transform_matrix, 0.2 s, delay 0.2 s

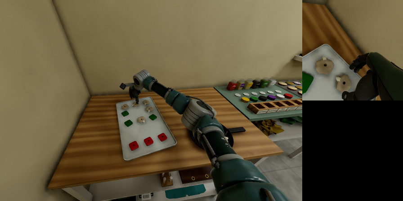R 757 -66 914, -1 -1 -100, 96 28 -1, 55, tips 15 11 125, 24 82 126, 6 82 125, -10 40 66, -22 40 59. Base. Head -14 37. Camera 139 -24 1373, 77 -19 -61, -25 -97 0
matrix: -0.282 0.959 -0.012 0.757 0.959 0.282 -0.008 -0.066 -0.005 -0.014 -1.000 0.914; gripper: 0.055; thumb: 0.015 0.011 0.125; index: 0.024 0.082 0.126; middle: 0.006 0.082 0.125; ring: -0.010 0.040 0.066; little: -0.022 0.040 0.059
base: 0.000 0.000 0.000
head: -0.248 0.651

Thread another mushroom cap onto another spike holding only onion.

matrix: -0.281 0.960 -0.012 0.756 0.960 0.281 -0.007 -0.066 -0.004 -0.014 -1.000 0.893; gripper: 0.056; middle: 0.006 0.081 0.125; ring: -0.010 0.040 0.065; little: -0.021 0.040 0.060
